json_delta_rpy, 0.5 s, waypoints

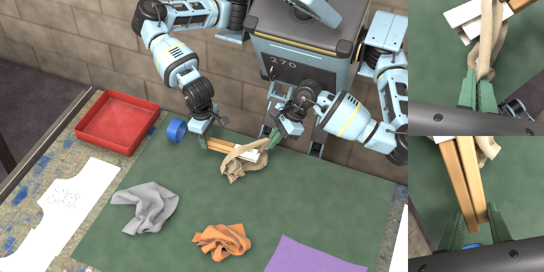R 495 -158 953, -1 10 -100, 100 -1 -1, 31. L 429 28 958, 34 -35 -87, -71 -70 0, 3. Base. Camera 1405 322 2158, -58 -31 -75, -44 90 -3

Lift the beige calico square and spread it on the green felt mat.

{"right": {"position": {"x": -0.1, "y": 0.0, "z": 0.3}, "rotation": {"roll": 0.1, "pitch": 0.0, "yaw": 0.0}, "grip": 0.00}, "left": {"position": {"x": 5.1, "y": 23.8, "z": 0.1}, "rotation": {"roll": 0.0, "pitch": 0.0, "yaw": 0.1}, "grip": 0.05}, "base": {"forward": 0.0, "left": -0.1, "turn_left": 0.0}}
